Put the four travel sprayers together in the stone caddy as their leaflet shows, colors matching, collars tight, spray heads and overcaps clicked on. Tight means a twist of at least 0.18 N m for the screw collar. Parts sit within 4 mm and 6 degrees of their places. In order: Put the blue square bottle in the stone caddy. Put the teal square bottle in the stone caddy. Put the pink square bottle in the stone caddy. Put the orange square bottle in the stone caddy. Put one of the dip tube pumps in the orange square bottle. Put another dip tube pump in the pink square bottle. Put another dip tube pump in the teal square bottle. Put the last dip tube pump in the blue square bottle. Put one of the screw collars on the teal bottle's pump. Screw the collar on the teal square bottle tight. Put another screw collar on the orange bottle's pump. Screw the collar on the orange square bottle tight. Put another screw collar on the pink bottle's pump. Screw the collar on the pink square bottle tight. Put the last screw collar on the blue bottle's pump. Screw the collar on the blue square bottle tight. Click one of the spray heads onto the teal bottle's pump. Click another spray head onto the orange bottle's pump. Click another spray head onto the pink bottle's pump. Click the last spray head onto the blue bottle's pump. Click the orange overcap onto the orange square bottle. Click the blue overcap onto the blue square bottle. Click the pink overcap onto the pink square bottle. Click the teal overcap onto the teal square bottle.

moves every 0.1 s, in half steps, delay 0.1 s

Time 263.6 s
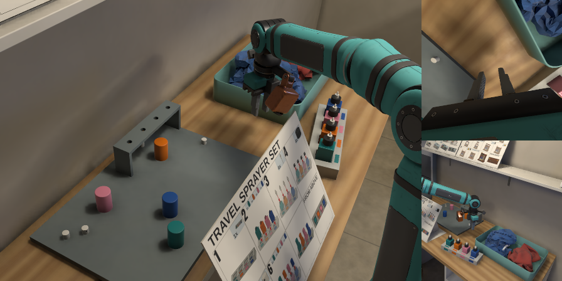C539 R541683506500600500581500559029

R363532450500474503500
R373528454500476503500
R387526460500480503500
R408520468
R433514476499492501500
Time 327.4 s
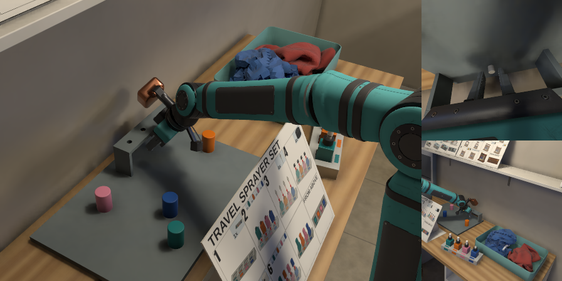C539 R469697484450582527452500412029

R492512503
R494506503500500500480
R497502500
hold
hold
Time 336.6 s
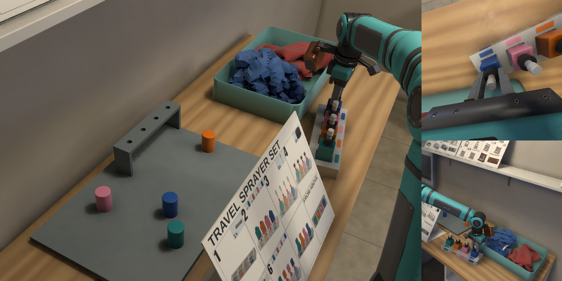C539 R604684527500600500447500415028

R500500497500588500500
R500498497500564500500
R500498497500544500500
R499498497500528500500
R499498497500520500500
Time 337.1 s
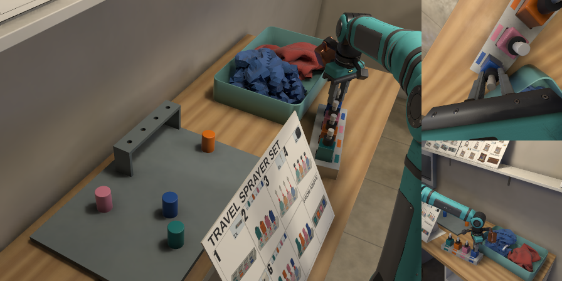C539 R604684527500600500412500453027

R499498497500514500500
hold
hold
hold
R501498498500504500511
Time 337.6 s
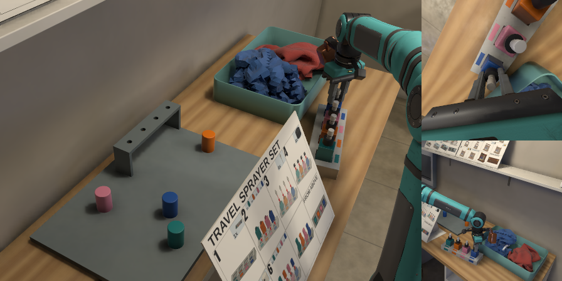C539 R604684527500600500409500458027

hold
R501496498
R502478496
R500452496
R488422492
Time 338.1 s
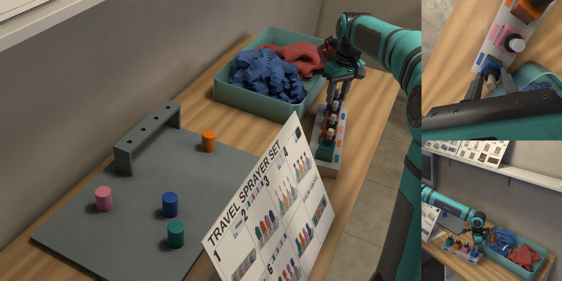C539 R604683528500600500409500459038

R473404486
R440422473
R405456458500502500504
R377492447
R367512441500504500508
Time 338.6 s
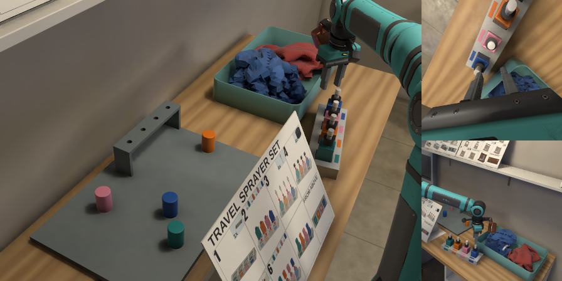C539 R593669523500600500408500460038

R364520441
R364524441501504503508
R365524440501504503500
R364526441499506502500
R365526440
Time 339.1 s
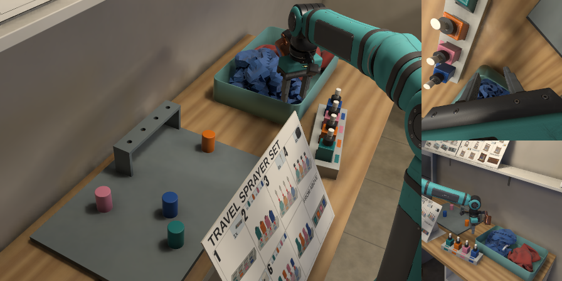C539 R565674511500600500407501462050

R362526440500506500500
R363526439
R362524440499504502500
R364524442499504502500
R365526443499504502500
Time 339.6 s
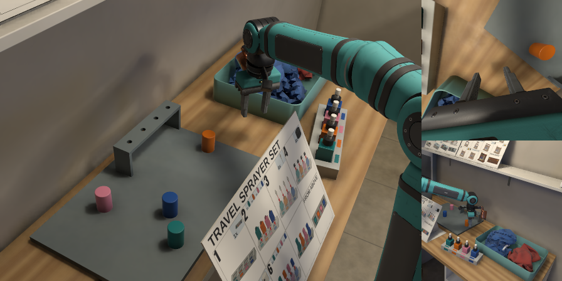C539 R536679499501600500406501465050

R373524445
R384522450501502503500
R407516458501502503500
R428512468
R456506480
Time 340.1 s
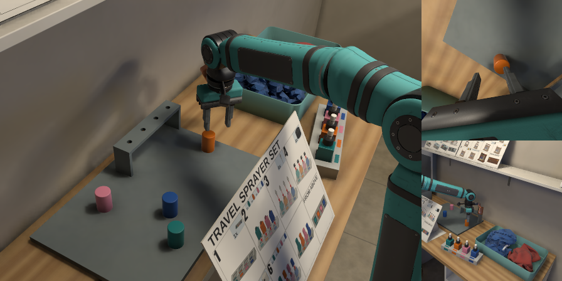C539 R512684489500600501406501467050

R479502488
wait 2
R501498498
hold
R501504498
R501520498
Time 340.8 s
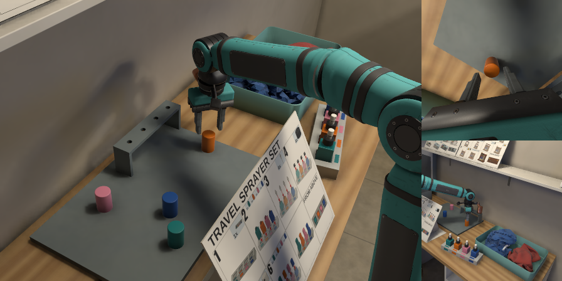C539 R508685487500600500405500467050

R501534498
R500540500
R500534500500502500500
R501526498
R501518498
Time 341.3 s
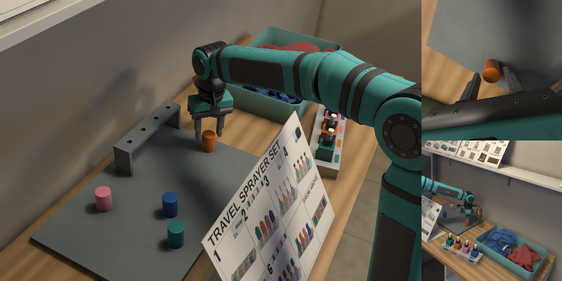C539 R508691488500600500405500468050

R501512498500500500500
R501508498500500500478
hold
hold
hold
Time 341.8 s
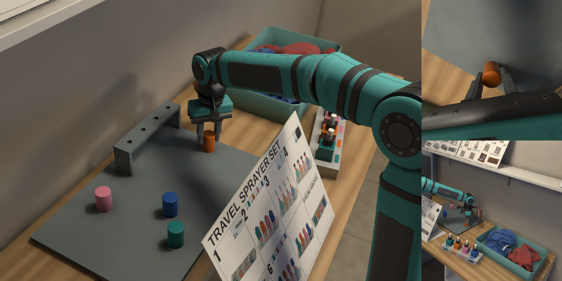C539 R508694488500600500405500468035

R501490498
R501466498500500500492
R501434498
R501398498
R511382498500500500504
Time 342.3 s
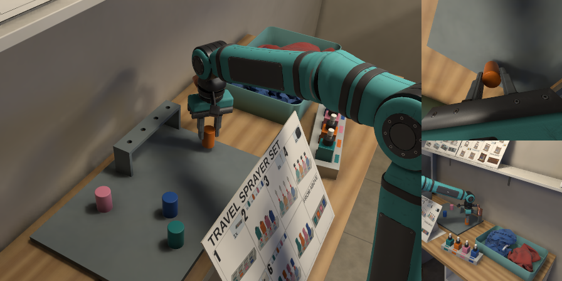C539 R508688488500600500405500468033

R540380501
R577400505
R613432509
R635460507
R647480509501502498500
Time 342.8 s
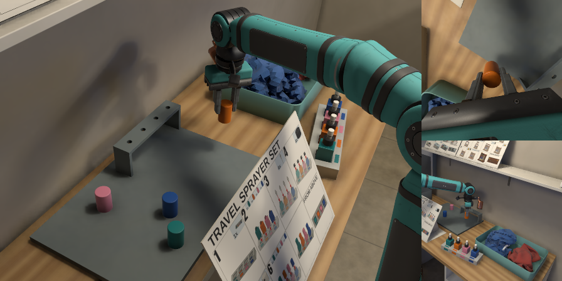C539 R521668489499600500405499468034

R651486509
R653490509501502498500
R653490508501502498500
R652490510
R653490509501502498500
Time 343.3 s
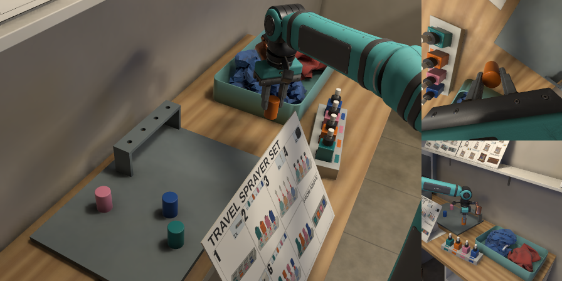C539 R552666491499600500405499469034

R654490510
R650490510501502498500
R638490508501502498500
R617492507
R592494505
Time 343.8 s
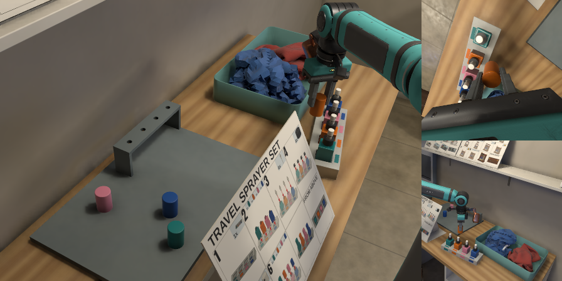C539 R582664493499600500404499471034

R566496503
hold
R515498498
hold
hold
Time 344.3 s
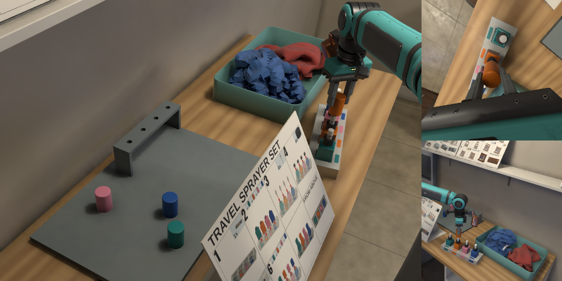C539 R593663494500600500404500471034

R501510498
R501524498
R499536498
R499536498
R499532498
R501526498
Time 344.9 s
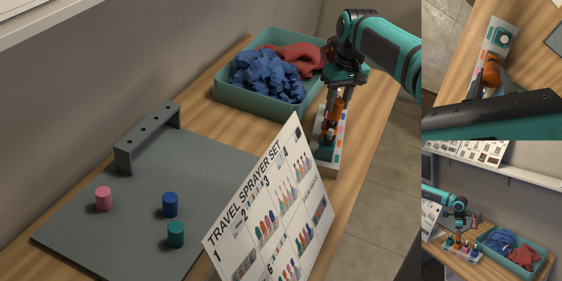C539 R593669494500600500404500471034

R501520498
R501518498
R501516498500500500490
R501516496
hold
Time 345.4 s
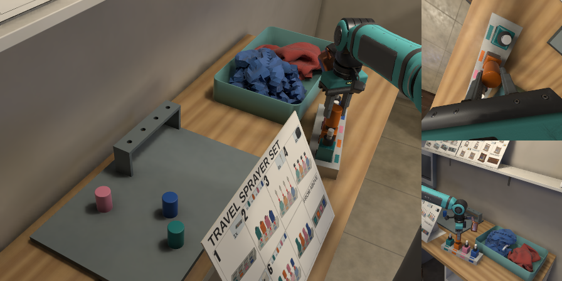C539 R593674494500600500404500471035

hold
R499498498
hold
hold
hold
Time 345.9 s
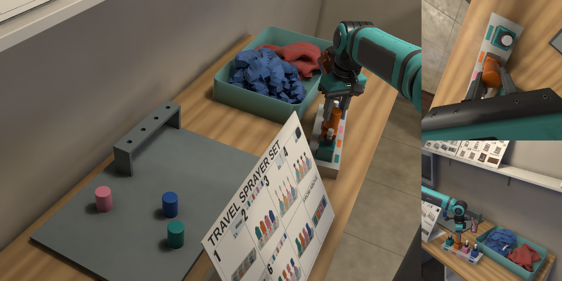C539 R593675494500600500404500471035

hold
R501502498
R501510498
R501518498
R501522498
R501522496
R501522496
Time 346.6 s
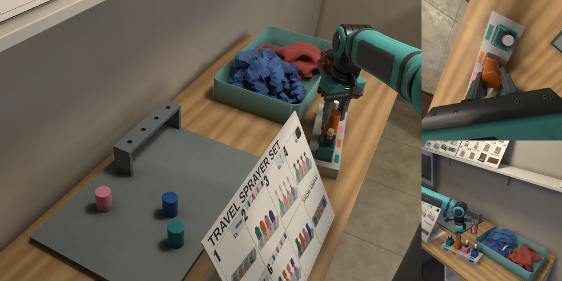C539 R593678494500600500404500471035

R501524498
R501526498
hold
R501524498
R501516498
R501506498
R501492498
R501480498
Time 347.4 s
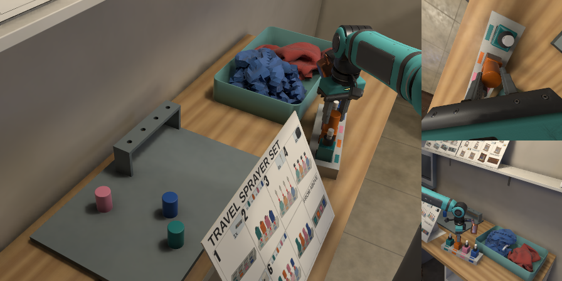C539 R593678494500600500404500471035

R501474496
R501474496
R501482496
hold
hold
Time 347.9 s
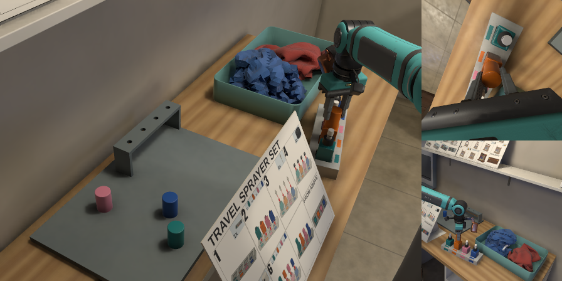C539 R593675494500600500404500471035

hold
R501506498
R501514498
R501518498
R501514498
R501508498
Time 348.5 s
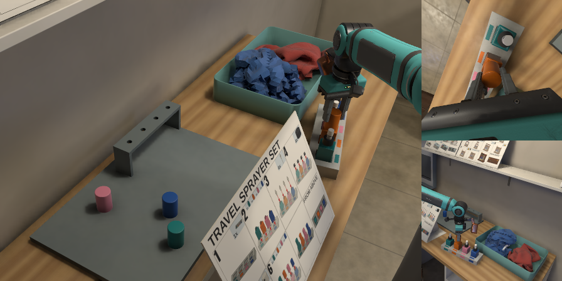C539 R593677494500600500404500471035

R501504498500500500513
hold
hold
hold
R499494496
R499472496
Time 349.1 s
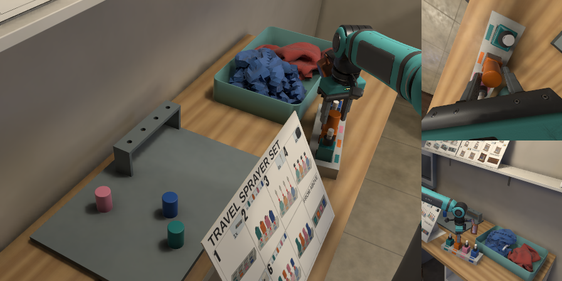C539 R593678494500600499404500471048

R495448494
R476424482
R452416466
R418432446
R393454432
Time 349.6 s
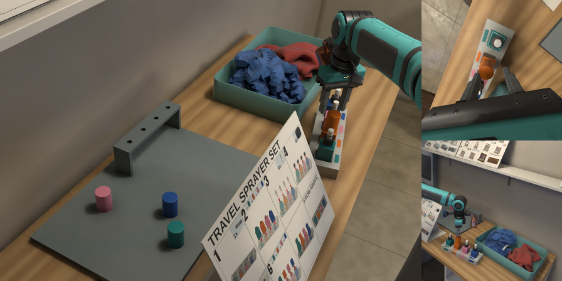C539 R588666491500600500404500471048

R378478421
R370490418
R369496416
R369498416500498500500
R369500416
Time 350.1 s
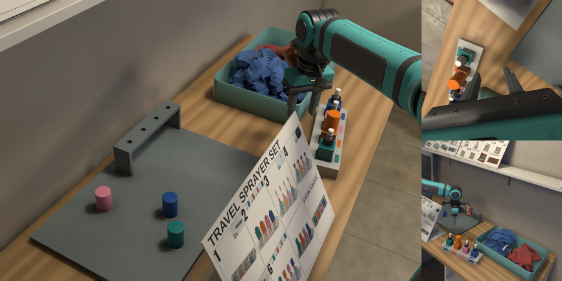C539 R563662476501600500404501471048

R371500416499498502500
R369500417
R370498415
R369498416499498502500
R369500416
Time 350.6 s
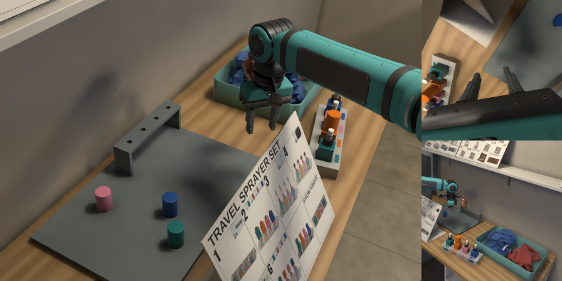C539 R536662459501600500405501470048

R369500416
R369504417
R371512418
R373524419499498502500
R380546423
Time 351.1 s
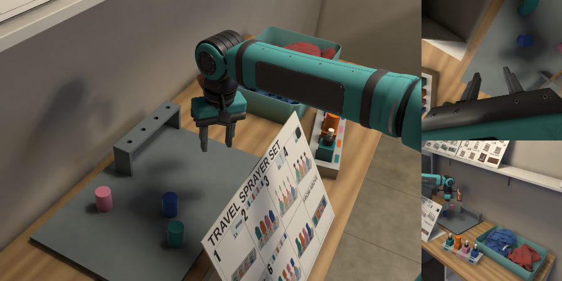C539 R508663442501600500405501469048

R390568430
R411586443
R431592456
R453580470
R469562479
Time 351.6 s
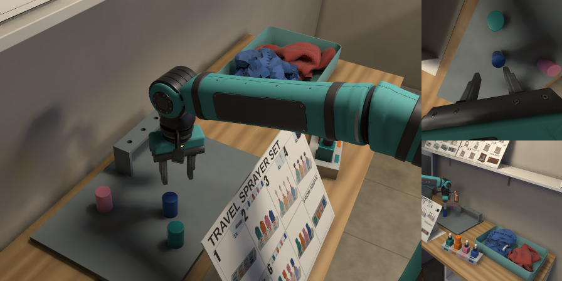C539 R489678429501600500405501468048

R483536488
hold
R499504497
hold
hold
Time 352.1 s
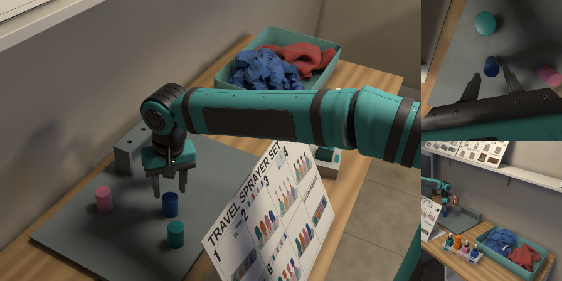C539 R485685427500600500405500468048

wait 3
R502498501
hold
hold
R502516501
R503532499
R503542499
R503538499
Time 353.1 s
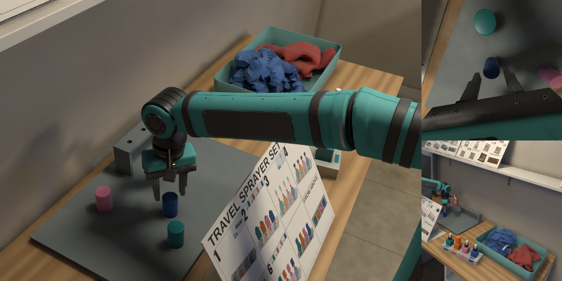C539 R485688428500600500405500468048

R501528498
R501520498
R501514498
R502508501500500500479
R502504501
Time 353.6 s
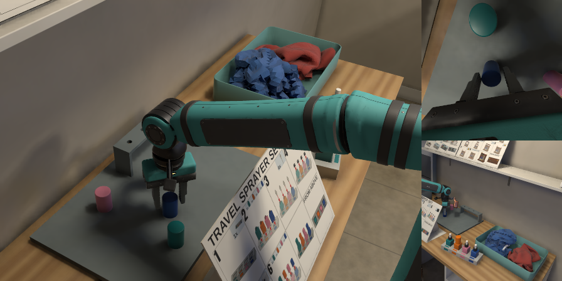C539 R485694427500600500405500468048

hold
hold
R503496499
R503474499
R504444501500500500493
R514410509
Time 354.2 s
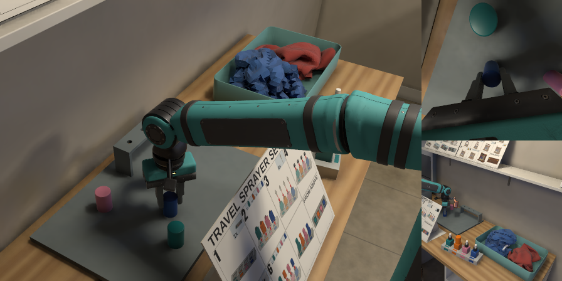C539 R485693427500600500405500468034

R530392523
R563406551
R592434577
R615462596
R623476603500500500504
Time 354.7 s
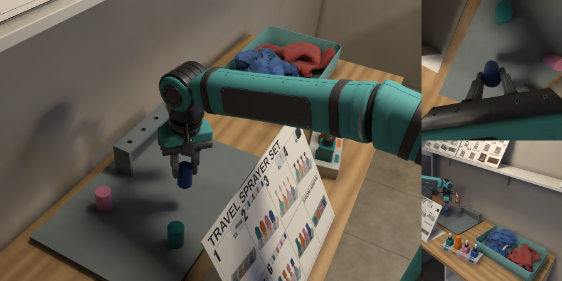C539 R496675437500600500405500468034

R627482604
R627486604503502499500
R627486605
R627486604
R627486605
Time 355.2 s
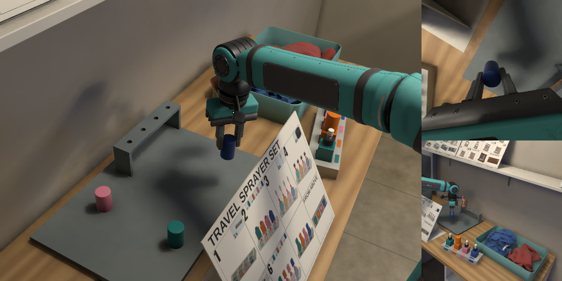C539 R522672458499600499405499469034

R628486605
R628486605501502498500
R628486605
R628486605
R626486604
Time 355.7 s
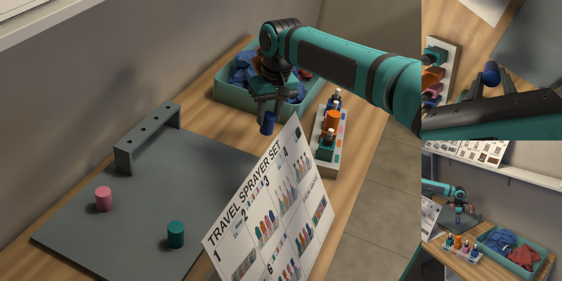C539 R548669480499600499405499470034

R627486603
R626486605
R628486606503502499500
R628488606
R627488603
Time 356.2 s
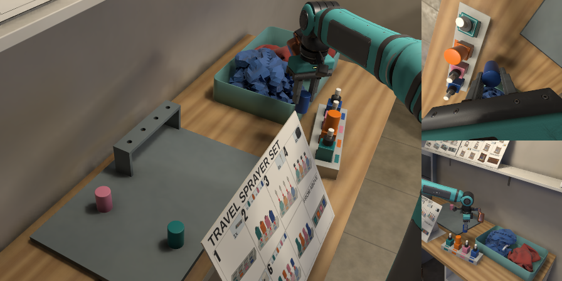C539 R574666502499600500404499470034

R625488603
R615488596
R603488586501500498500
R582490567
R562492550
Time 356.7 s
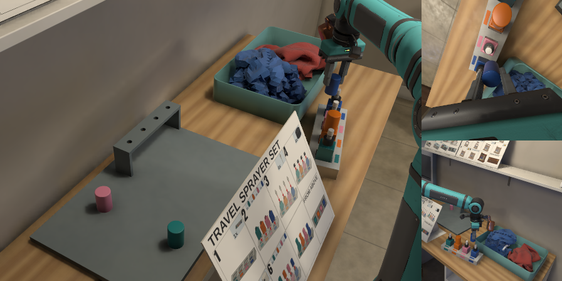C539 R598664522499600500404499471034

R537494528
hold
hold
hold
hold
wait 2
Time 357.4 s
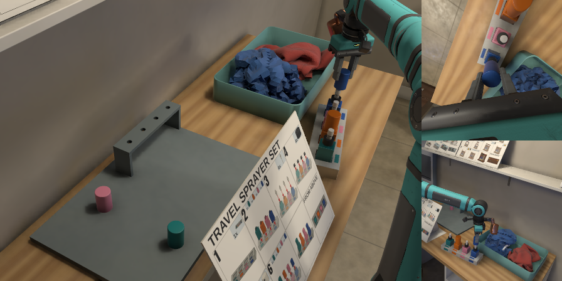C539 R604664528500600500404500471034

R499496498
R497496495
hold
R499498496
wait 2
R500510500
R500522500
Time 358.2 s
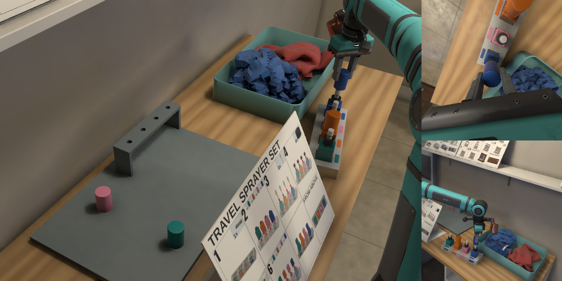C539 R604664527500600500404500471034

R500534500
R501534498
R499530498
R499526498
R499520498
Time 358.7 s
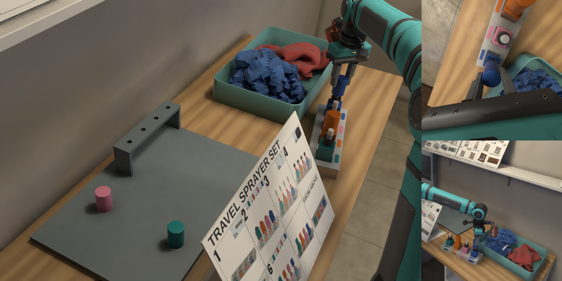C539 R604670528500600500404500471034

R501518498
R501516498500502500490
R501514496
R501508496
hold
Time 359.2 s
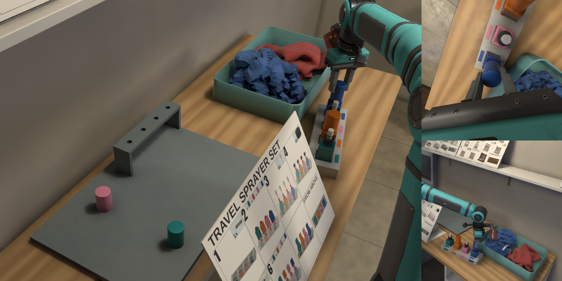C539 R604674528500600500404500471035

R501498498
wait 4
R499502498
R501510498
R501518498
R501522498
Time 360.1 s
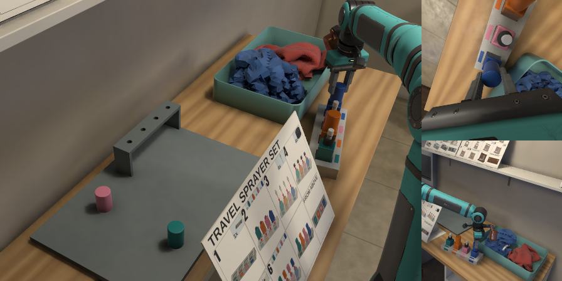C539 R604676528500600500404500472035

R501522496
R499522496
R499524498
R501524498
R501526498
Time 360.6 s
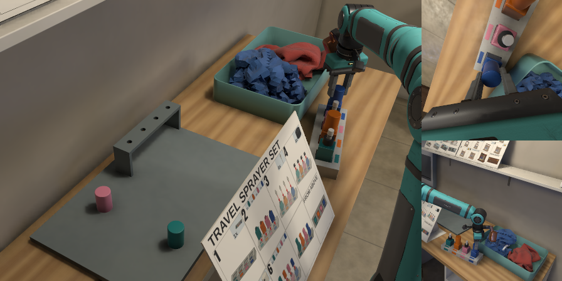C539 R604678528500600500404500472035

R501524498
R501516498
R501504498
R501492498
R501480496
R499474496
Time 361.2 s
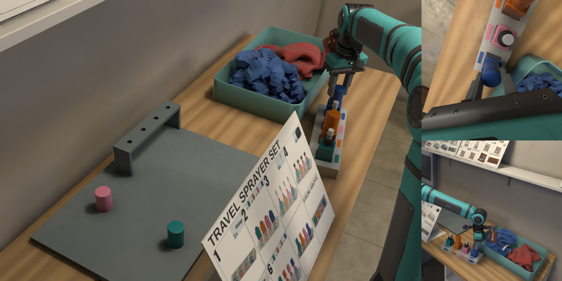C539 R604678528500600499404500472035

R499472496
R499480496
hold
hold
hold
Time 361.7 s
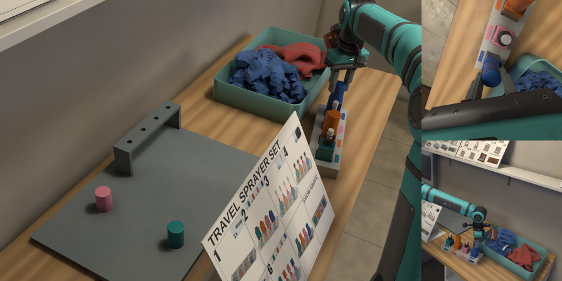C539 R604674528500600500404500472035

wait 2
R501506498
R501514498
R501518498
R501514498
hold
R501502496500500500513
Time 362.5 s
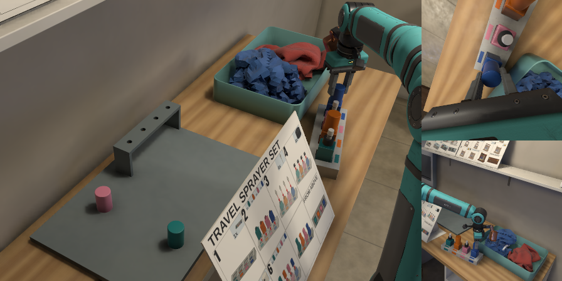C539 R604677528500600500404500472035

hold
hold
R499498498
R499494498
R499472498
R495446494
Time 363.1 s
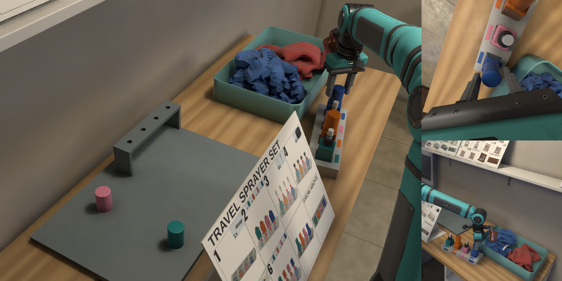C539 R604678528500600500404500472048

R471428479
R439428459
R404452438
R381480425500498500500
R368502417
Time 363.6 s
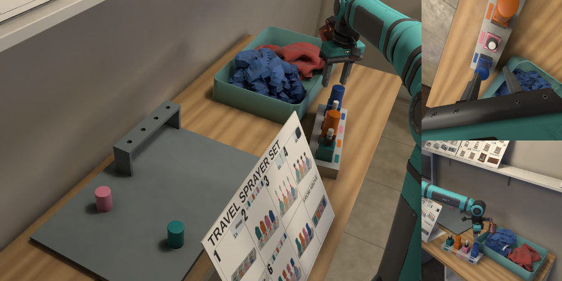C539 R596666523500600500404500472048

R365512413
R364516412
R364516412
R364516412
R361516413
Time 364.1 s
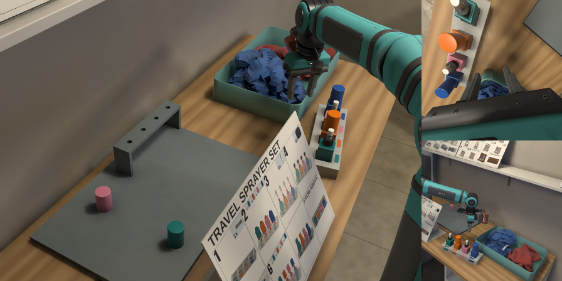C539 R568668506501600500404501471048

R361518413499498502500
R362516411
R364516412
R362516412
R362518412
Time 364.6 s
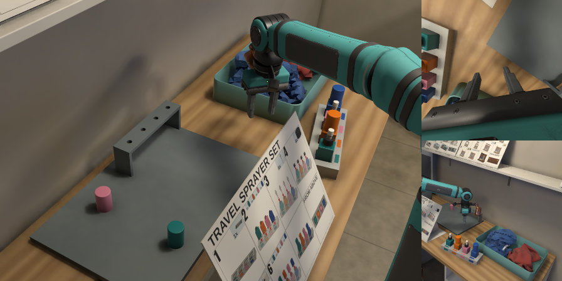C539 R539672488501600500405501470048

R362518414501498503500
R362516412
R362516412
R362516413
R362518413
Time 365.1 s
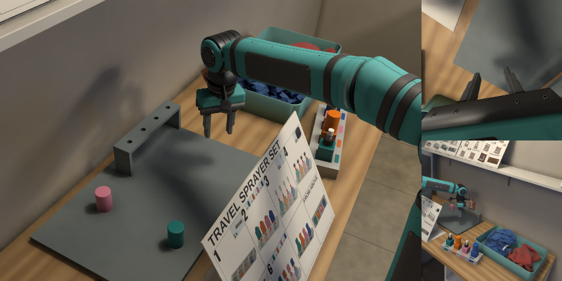C539 R511676470500600501405501469048

R362518413
R362518413497498501500
R362516413
R362518415
R362518414
